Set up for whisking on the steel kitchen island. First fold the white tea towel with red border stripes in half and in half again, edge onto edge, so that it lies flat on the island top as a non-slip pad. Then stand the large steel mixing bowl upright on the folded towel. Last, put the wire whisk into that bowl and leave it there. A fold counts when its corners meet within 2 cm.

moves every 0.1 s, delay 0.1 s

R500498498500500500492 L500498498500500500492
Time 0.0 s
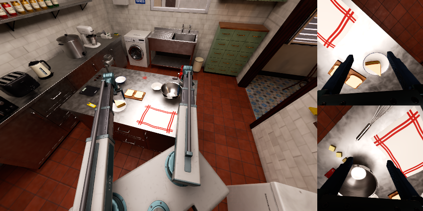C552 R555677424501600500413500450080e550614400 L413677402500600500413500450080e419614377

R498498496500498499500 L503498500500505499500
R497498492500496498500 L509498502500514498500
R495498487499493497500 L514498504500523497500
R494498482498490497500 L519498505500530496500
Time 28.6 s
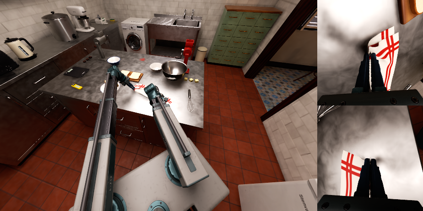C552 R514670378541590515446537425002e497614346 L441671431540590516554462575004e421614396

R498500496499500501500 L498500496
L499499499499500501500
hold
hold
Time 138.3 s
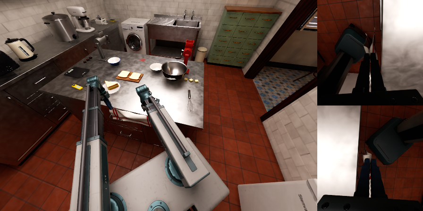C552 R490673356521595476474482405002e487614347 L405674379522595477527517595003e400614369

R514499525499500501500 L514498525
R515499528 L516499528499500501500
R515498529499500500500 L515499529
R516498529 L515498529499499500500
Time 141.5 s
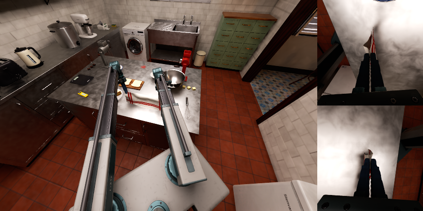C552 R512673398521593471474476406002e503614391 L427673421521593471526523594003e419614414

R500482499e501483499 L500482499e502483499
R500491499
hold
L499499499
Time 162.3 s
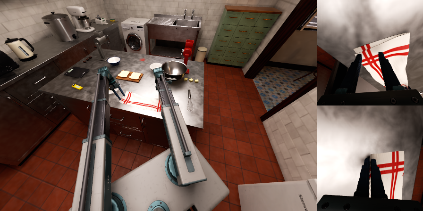C552 R512673398520594471474476406002e504614392 L421671405535591479557497582039e406614394

R500503499 L500503499
R500502499 L500502499
L500499499
hold
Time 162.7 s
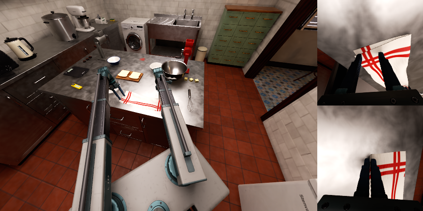C552 R512673398520594470474476406002e504614392 L421671405535591479557497582039e406614394

hold
L500502499502500504500
L500505499505500507500
L501504499505500507500
L500502499503500505500
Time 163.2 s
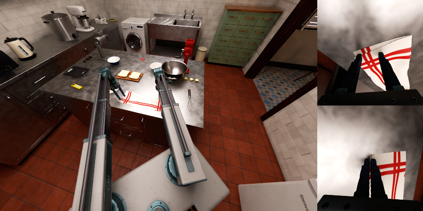C552 R512673398520594470474476406002e504614392 L421673405529594482557498582039e410614391

L499501500502500503500
L500500500502500503500
L500500499502500502500
L500499499501500501497
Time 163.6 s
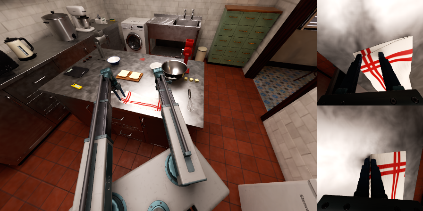C552 R512673398520594470474476406002e504614392 L421674406524596485557498582039e412614390

L500499499501500501500
hold
L500499499500500500509
hold
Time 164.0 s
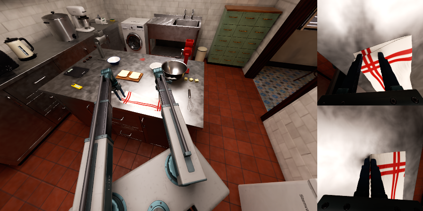C552 R511673398520594471474476406002e504614392 L420674406523596486557498582036e412614390

hold
hold
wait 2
L500499499500500500515
hold
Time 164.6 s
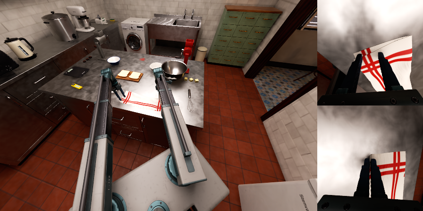C552 R511673398520594471474476406002e504614392 L420674406524596486557498582043e412614390

hold
hold
L500499500501498500500
L500499501501496500500
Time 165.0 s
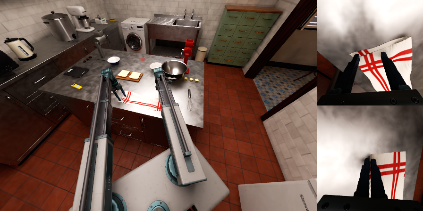C552 R511673398520594471474476406002e503614392 L420674406524596486556498582051e412614390

L500499502500494500500
L500499503500493500500
L500499504501493500500
L500499504501493500500
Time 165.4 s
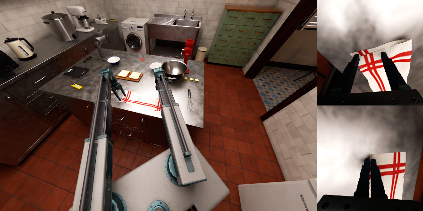C552 R511673398520594471474476406002e504614392 L420674407525596488549498587052e411614390

L501499503501495500500
hold
L501499501500499500500
hold
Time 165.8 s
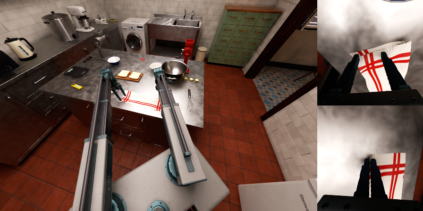C552 R512673398520594471474476406002e504614393 L421674408525596489545498589052e411614390

hold
L500499500
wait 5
L500497500499500497500
L500495500498500495500
L500493500497500493500
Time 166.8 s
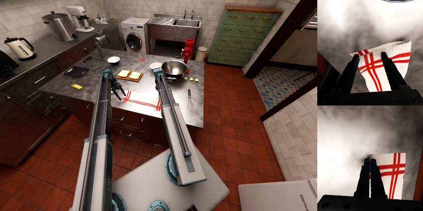C552 R512673398520594470474476406002e504614392 L421674408528595488545498589052e409614391

L500491499497500493500
L500492498497500494500
L500493499497500495500
L500494499
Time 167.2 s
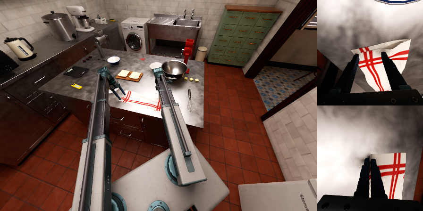C552 R512673398520594470474476406002e504614392 L421672408537592484545498589052e405614394

L500496499500500499500
hold
hold
L498498496501509501487
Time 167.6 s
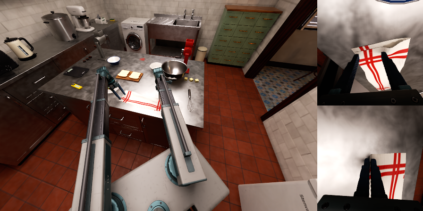C552 R512673398520594470474476406002e504614392 L421671408538591483545498589052e404614394

L497499493501516501500
L498501495502511503500
L499502497503504504500
L500502498503501505500
